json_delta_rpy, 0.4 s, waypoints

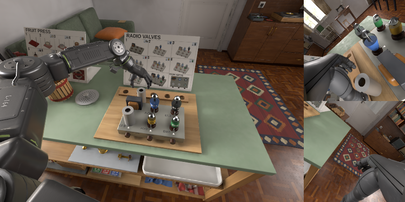R 348 -449 184, 0 0 -100, 100 0 0, 81, tips 13 -10 103, 18 89 104, 3 90 105, -11 90 102, -24 88 86. L 585 241 120, 0 0 -100, -26 97 0, 62, tips 13 -2 104, 18 -77 105, 3 -77 105, -11 -77 103, -23 -78 91. Base. Head 19 46. Camera 129 26 535, 66 23 -72, 32 -95 0

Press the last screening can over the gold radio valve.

{"right": {"position": {"x": -0.2, "y": -0.7, "z": 0.2}}, "left": {"position": {"x": 1.9, "y": 0.6, "z": -16.0}, "rotation": {"roll": -0.1, "pitch": -0.1, "yaw": 0.0}, "grip": 0.78, "thumb": {"thumb_x": 0.0, "thumb_y": -0.1, "thumb_z": 0.0}, "index": {"index_x": 0.0, "index_y": -0.6, "index_z": 0.0}, "middle": {"middle_x": -0.3, "middle_y": 0.3, "middle_z": -0.2}, "ring": {"ring_x": 0.0, "ring_y": 0.7, "ring_z": -0.1}, "little": {"little_x": 0.1, "little_y": 0.0, "little_z": 0.0}}, "base": {"forward": 0.1, "left": -0.7, "turn_left": 0.0}}
